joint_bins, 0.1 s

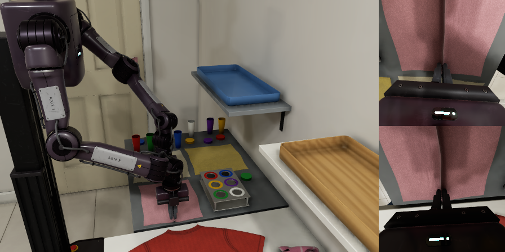R joints 1 15 -3 71 -39 -66 -52, 417 -269 14, 0 1 -100, 100 3 0, 3. L joints 48 -11 -100 35 -54 -22 44, 410 -63 14, 0 0 -100, -100 -3 0, 3. Torso joints 931. Base. Camera 314 -1182 797, 16 89 -42, 98 -18 -1

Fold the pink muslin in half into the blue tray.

126 122 134 129 139 124 112 7 128 128 128 127 128 128 128 6 128 128 128 128
